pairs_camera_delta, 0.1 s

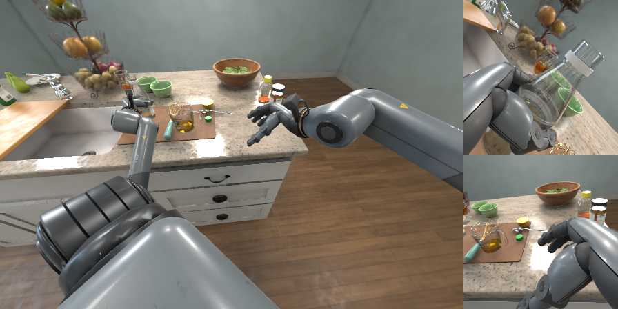R 61 -76 451, -69 37 63, 14 -78 61, 88, tips 17 -6 124, 28 99 125, 6 99 125, -17 99 121. L -380 -240 685, 34 -48 81, 94 25 -24, 38, tips 16 -17 122, 26 -71 124, 6 -73 123, -15 -78 120. Camera 477, 0 -68 -73

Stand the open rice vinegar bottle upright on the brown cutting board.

R: position x=-1 y=+0 z=-1 grip=-1 thumb thumb_x=+0 thumb_y=+0 thumb_z=+0 index index_x=+0 index_y=+0 index_z=+0 middle middle_x=+0 middle_y=+0 middle_z=+0 ring ring_x=+0 ring_y=+0 ring_z=+0 | L: position x=-6 y=+23 z=+20 rotation rx=-0.2 ry=+0.0 rz=+0.2 grip=-15 thumb thumb_x=+4 thumb_y=-31 thumb_z=-7 index index_x=+0 index_y=+15 index_z=-3 middle middle_x=+0 middle_y=+11 middle_z=-4 ring ring_x=-1 ring_y=+5 ring_z=+0
